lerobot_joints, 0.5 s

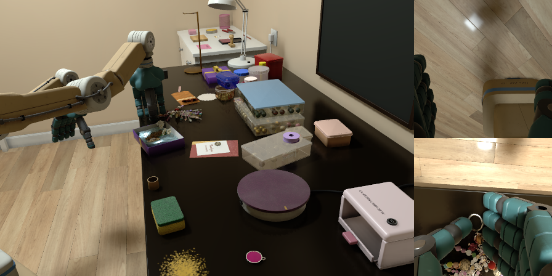R joints 84 11 38 -163 108 146, 750 -129 777, 2 2 -100, 66 75 3, 15, tips 0 -31 179, 43 11 183, 14 11 183, -14 11 183, -43 11 183. L joints 54 16 66 18 -116 100, 643 243 622, -11 0 -99, 0 -100 0, 156, tips 0 97 180, 43 -93 183, 14 -93 183, -14 -93 183, -43 -93 183. Torso joints 277. Camera -147 -1031 1282, 72 52 -45, 56 -83 -6
{"right_j1.pos": 83.7, "right_j2.pos": 11.3, "right_j3.pos": 37.6, "right_j4.pos": -162.9, "right_j5.pos": 108.3, "right_j6.pos": 146.0, "right_grip.pos": 10, "right_thumb_x.pos": 0.0, "right_thumb_y.pos": -30.7, "right_thumb_z.pos": 179.4, "right_index_x.pos": 42.7, "right_index_y.pos": 10.6, "right_index_z.pos": 183.0, "right_middle_x.pos": 14.2, "right_middle_y.pos": 10.6, "right_middle_z.pos": 183.0, "right_ring_x.pos": -14.2, "right_ring_y.pos": 10.6, "right_ring_z.pos": 183.0, "right_little_x.pos": -42.7, "right_little_y.pos": 10.6, "right_little_z.pos": 183.0, "left_j1.pos": 54.0, "left_j2.pos": 16.0, "left_j3.pos": 66.3, "left_j4.pos": 18.5, "left_j5.pos": -116.2, "left_j6.pos": 100.0, "left_grip.pos": 100, "left_thumb_x.pos": 0.0, "left_thumb_y.pos": 96.6, "left_thumb_z.pos": 180.2, "left_index_x.pos": 42.7, "left_index_y.pos": -93.4, "left_index_z.pos": 183.4, "left_middle_x.pos": 14.2, "left_middle_y.pos": -93.4, "left_middle_z.pos": 183.4, "left_ring_x.pos": -14.2, "left_ring_y.pos": -93.4, "left_ring_z.pos": 183.4, "left_little_x.pos": -42.7, "left_little_y.pos": -93.4, "left_little_z.pos": 183.4, "t1.pos": 276.9}

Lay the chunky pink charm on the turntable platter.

{"right_j1.pos": 82.8, "right_j2.pos": 11.2, "right_j3.pos": 38.7, "right_j4.pos": -162.6, "right_j5.pos": 108.3, "right_j6.pos": 146.2, "right_grip.pos": 0, "right_thumb_x.pos": 0.0, "right_thumb_y.pos": -13.2, "right_thumb_z.pos": 175.0, "right_index_x.pos": 42.7, "right_index_y.pos": 3.6, "right_index_z.pos": 180.8, "right_middle_x.pos": 14.2, "right_middle_y.pos": 3.6, "right_middle_z.pos": 180.8, "right_ring_x.pos": -14.2, "right_ring_y.pos": 2.6, "right_ring_z.pos": 180.8, "right_little_x.pos": -42.7, "right_little_y.pos": 3.6, "right_little_z.pos": 180.8, "left_j1.pos": 53.9, "left_j2.pos": 16.0, "left_j3.pos": 66.5, "left_j4.pos": 18.5, "left_j5.pos": -116.3, "left_j6.pos": 100.0, "left_grip.pos": 100, "left_thumb_x.pos": 0.0, "left_thumb_y.pos": 96.6, "left_thumb_z.pos": 180.2, "left_index_x.pos": 42.7, "left_index_y.pos": -93.4, "left_index_z.pos": 183.4, "left_middle_x.pos": 14.2, "left_middle_y.pos": -93.4, "left_middle_z.pos": 183.4, "left_ring_x.pos": -14.2, "left_ring_y.pos": -93.4, "left_ring_z.pos": 183.4, "left_little_x.pos": -42.7, "left_little_y.pos": -93.4, "left_little_z.pos": 183.4, "t1.pos": 276.8}
